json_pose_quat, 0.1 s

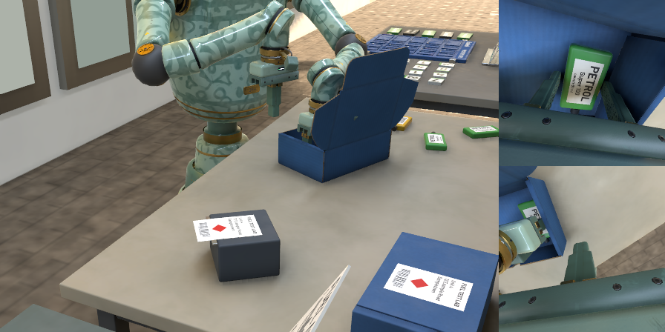R 446 -168 167, 0 0 -100, -3 -100 0, 0. L 478 -53 24, -1 -10 -99, 0 -99 10, 62. Base. Camera 1435 -1025 589, -72 57 -40, 62 78 0
{"right": {"position": [0.446, -0.168, 0.167], "rotation": [0.001, 1.000, -0.014, -0.001], "gripper": 0.000}, "left": {"position": [0.478, -0.053, 0.024], "rotation": [0.052, 0.999, 0.000, -0.003], "gripper": 0.062}, "base": [0.000, 0.000, 0.000]}

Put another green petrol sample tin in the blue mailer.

{"left": {"position": [0.478, -0.052, 0.062]}}
